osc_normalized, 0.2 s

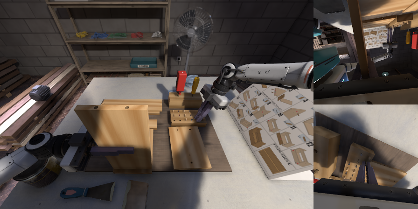R 549 -211 65, -8 29 -95, -97 -26 0, 6. L 329 78 195, -1 -100 0, 100 -1 0, 15. Base. Head 0 43. Camera 153 0 529, 73 0 -68, 0 -100 0

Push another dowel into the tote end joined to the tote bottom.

[0.000, -0.001, 0.062, 0.000, 0.000, 0.000, 1.00, 0.000, 0.000, 0.000, 0.000, 0.000, 0.000, 1.00, 0.000, 0.000, 0.000, 0.000, 0.000]
